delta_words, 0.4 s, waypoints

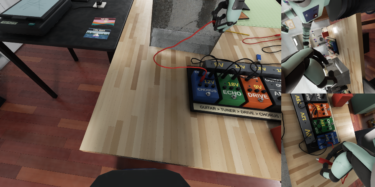R 243 233 426, -27 80 54, 20 59 -78, 3, tips 15 26 90, 16 45 92, 6 38 52. L -377 202 236, 34 55 76, -91 1 40, 11, tips 14 -23 91, 14 -56 92, 5 -36 62. Base. Head -1 44. Camera 475, 1 84 54, 100 -1 0

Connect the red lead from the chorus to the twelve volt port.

R right 46 down 3 near 4 tipnear 5 cw 16 tipleft 17 close 3t500505498i501493496m500500500 L right 0 open 1t500500500i499499499m500500500 B500500500
